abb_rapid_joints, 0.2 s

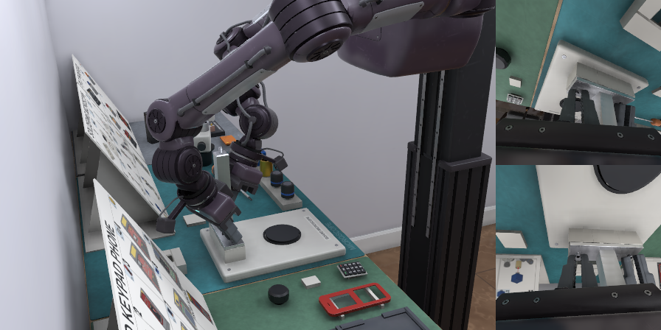R joints 50 24 -84 100 -55 -62 129, 452 9 73, 49 9 -87, -18 98 0, 8. L joints 86 13 -127 65 -61 41 -15, 450 95 72, -47 -18 -86, 37 -93 -1, 8. Torso joints 821. Base. Camera 686 956 595, -28 -88 -39, -95 32 -4
T_ROB_R: MoveAbsJ [49.5,23.9,-83.7,100.2,-55.1,-61.8,128.6], vmax, fine, tool0;
T_ROB_R: g_MoveTo 7.8;
T_ROB_L: MoveAbsJ [86.4,13.1,-127.2,65.0,-61.1,41.0,-14.8], vmax, fine, tool0;
T_ROB_L: g_MoveTo 7.9;
Set_torso [820.7];
Set_base [0.0,0.0,0.0];

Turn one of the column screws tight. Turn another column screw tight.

T_ROB_R: MoveAbsJ [47.0,22.0,-81.1,98.8,-57.9,-65.8,133.1], vmax, fine, tool0;
T_ROB_R: g_MoveTo 0.0;
T_ROB_L: MoveAbsJ [86.8,10.0,-129.8,62.7,-61.6,43.1,-19.3], vmax, fine, tool0;
T_ROB_L: g_MoveTo 0.0;
